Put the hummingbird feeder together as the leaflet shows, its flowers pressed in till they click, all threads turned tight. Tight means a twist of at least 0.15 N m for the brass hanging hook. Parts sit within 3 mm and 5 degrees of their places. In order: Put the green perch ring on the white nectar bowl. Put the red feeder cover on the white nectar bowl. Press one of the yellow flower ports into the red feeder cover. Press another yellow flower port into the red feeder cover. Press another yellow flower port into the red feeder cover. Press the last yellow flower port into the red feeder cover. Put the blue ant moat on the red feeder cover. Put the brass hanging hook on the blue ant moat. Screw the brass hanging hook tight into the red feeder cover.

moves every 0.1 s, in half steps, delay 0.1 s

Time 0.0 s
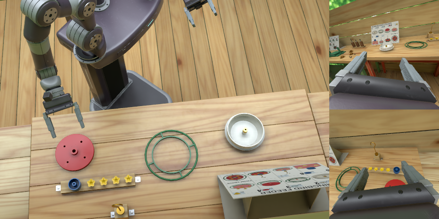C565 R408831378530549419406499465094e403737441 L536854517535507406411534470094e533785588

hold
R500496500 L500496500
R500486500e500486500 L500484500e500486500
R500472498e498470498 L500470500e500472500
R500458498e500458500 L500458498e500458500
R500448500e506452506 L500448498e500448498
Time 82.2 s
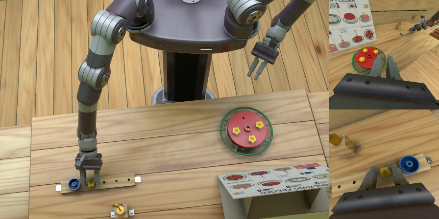C565 R419892346498572430400500503044e436790416 L578844440452544424416501553018e628754494

R500498500500500500460
R500498500500500500460
R500498500500500500462
hold
R500494502
R502474504
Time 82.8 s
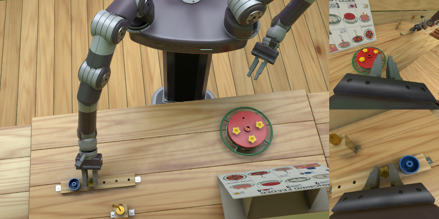C565 R419892346498572430400500503029e436790416 L578844440452544424416501553018e628754494

R510456506500498500500
R541458524500486500500
R575472543500472500500
R594484553500466500500
R602488558500464498500
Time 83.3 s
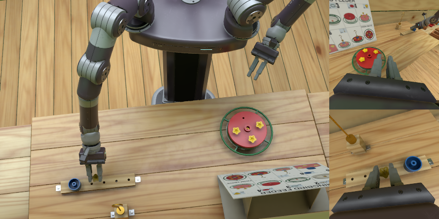C565 R427884350504572430400499493029e438780416 L578844440452544424416501553018e628754494

R604490560500464498500
R604492562500462498500
R604492560500462498500
R604490560500462498500
R604490562500462498500
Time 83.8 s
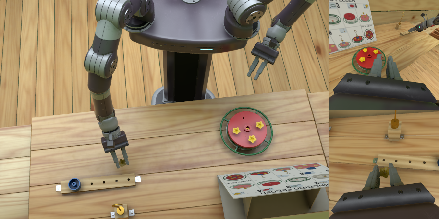C565 R454882365526572436407499462029e445773417 L578844441452544424416501553018e628754494

R604490564500462498500
R602492564500464498500e540488495
R602492564500464498500
R602492564500462498500
R602492564500462498500
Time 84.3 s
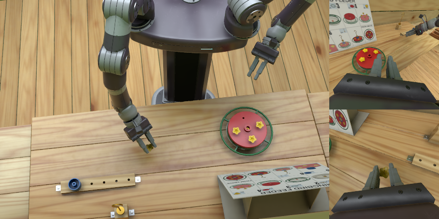C565 R482880380545572447424499435029e456769417 L578844441452544424416501553018e628754494

R602490564500462498500
R600490566500464498500
R598490566500464498500
R598490564500462498500
R600490562500462498500
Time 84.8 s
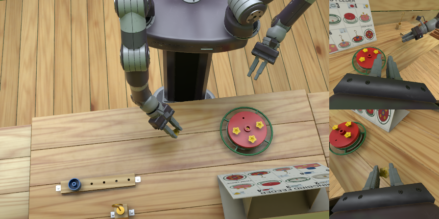C565 R509877396560572464449499414029e474767418 L578844441452544424415501553018e628754494

R602492558500462498500
R604496552500462498500
R604500546500462498500
R609502538500462498500
R607504532500462498500
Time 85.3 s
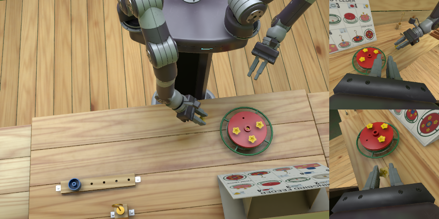C565 R537876410568572486481499402029e495766422 L578844441452544424415501553018e628754494

R609508524500462500500
R609510518500464500500
R607510516500466498500
R600508514500468498500
R580506511500472500500
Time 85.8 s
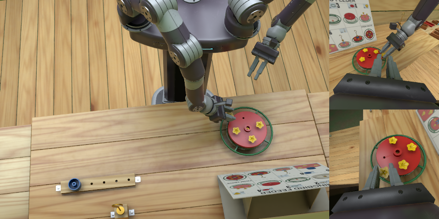C565 R569879416569571511517499401029e515773426 L578844441452544424415501553018e628754495

R556504508500480500500
R528502503
R508500500
hold
hold
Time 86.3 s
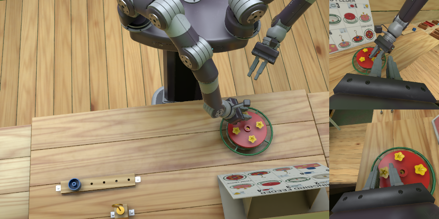C565 R579880417567572519528499404029e519776426 L578844441452544424415501553018e628754495

R498500500500498500500
hold
hold
hold
hold
R498498502
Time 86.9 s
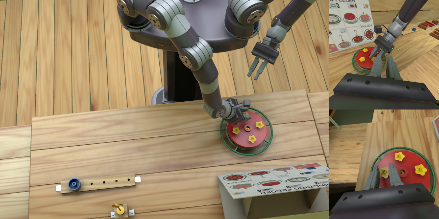C565 R579880417567572520529499404029e519776426 L578844441452544424416501553018e628754495

hold
hold
hold
hold
R498498500
hold
R496498500
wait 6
R498500500
R498504498502500502500
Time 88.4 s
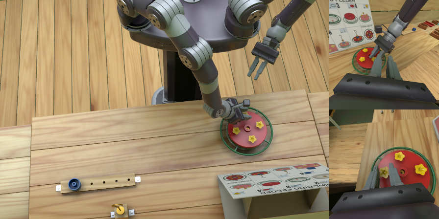C565 R579880417567572520529499404029e519776426 L578844441452544424416501553018e628754495

R498508498
R498510498
R496510500
R496510500
R498510500
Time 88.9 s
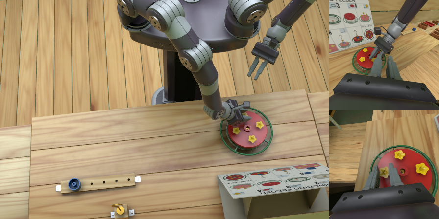C565 R579882416566572520529500404029e519778426 L578844441452544424416501553018e628754495

R498510500
R500510500
R498510500
R498512500
hold
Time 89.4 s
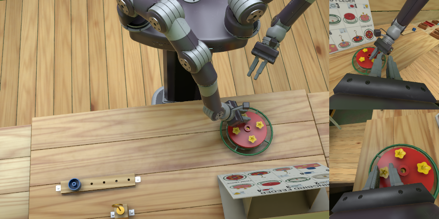C565 R579884417567572521529500404029e519780426 L578844441452544424416501553018e628754495

R500500500
hold
hold
R496500500
hold
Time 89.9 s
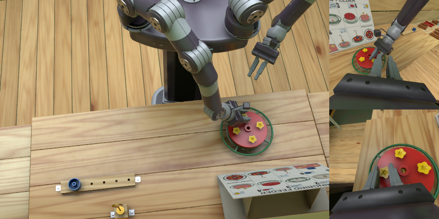C565 R579884416566572520529500404029e519780426 L578844441452544424416501554018e628754495

hold
hold
R498500502502500500515
hold
hold
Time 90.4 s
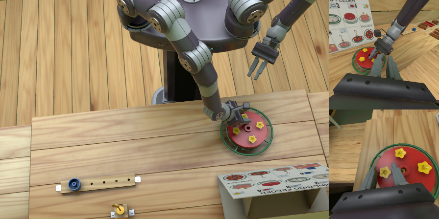C565 R579885417566572521529501404044e519780426 L578844441452544424416501553018e628754495

R498498500
R494486500498502500500
R486464499
R464456497500510500500
R428468495502520500500
R400482494500528500500
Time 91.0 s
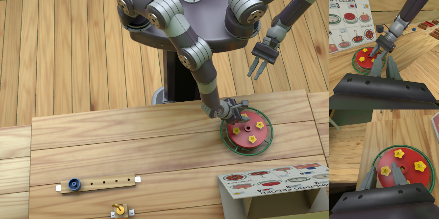C565 R576879416567572518526500403044e518774425 L578844441452544424416501554018e628754495

R388486492500530500500
R386488490500530500500
R386490490500530500500
R389494484500532502500
R389496478500532502500
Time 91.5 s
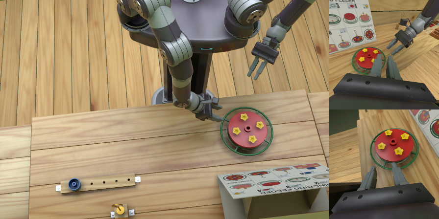C565 R548875414570572500499500400044e501765423 L578844441452544424416501554018e628754495

R391496472500532500500
R389500464500532500500
R391502458500532500500
R392506452500532502500
R394508448500532502500
